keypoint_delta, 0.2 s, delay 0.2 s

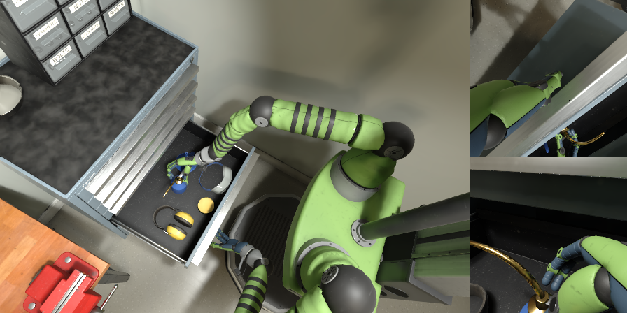R -45 1274 436, -22 86 -45, -94 -6 35, 66, tips 15 0 145, 23 81 144, 6 81 144. L 126 1167 203, -69 -20 69, 14 -98 -15, 0, tips 73 -112 91, 22 -80 122, 5 -84 129. Camera 1384, 16 90 41, 98 -17 0

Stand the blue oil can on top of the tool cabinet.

R500500500492500502505501497t500503500i500496500m500496500 L500500500500500500501500500t500500500i500500500m500500500
